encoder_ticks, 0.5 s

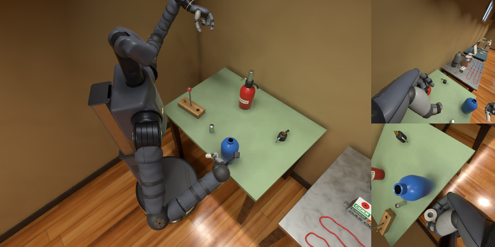R joints -10 45 -4 122 76 -79 80, 346 -182 936, -28 89 -37, 53 -17 -83, 9, tips 15 30 124, 15 63 125, 7 45 62, -10 43 56, -22 42 51. L joints 35 73 18 107 109 -91 45, 419 353 1340, 0 -71 -70, -100 0 -1, 29, tips 15 -16 124, 15 -76 126, 7 -44 74, -10 -40 66, -21 -39 59. Torso joints 778. Base. Camera 205 -698 1933, 2 61 -79, 98 -15 -9
1933,2565,2008,3436,2909,1148,2959,9,15,30,124,15,63,125,7,45,62,-10,43,56,-22,42,51,2441,2874,2248,3263,3285,1012,2563,29,15,-16,124,15,-76,126,7,-44,74,-10,-40,66,-21,-39,59,778,0,0,2048

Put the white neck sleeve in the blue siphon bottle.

2004,2587,1992,3465,2919,1154,2790,0,16,40,121,17,53,122,7,45,62,-10,43,56,-21,41,51,2442,2874,2248,3263,3285,1012,2562,28,15,-17,124,15,-77,125,7,-44,74,-10,-40,66,-20,-39,59,778,0,0,2048
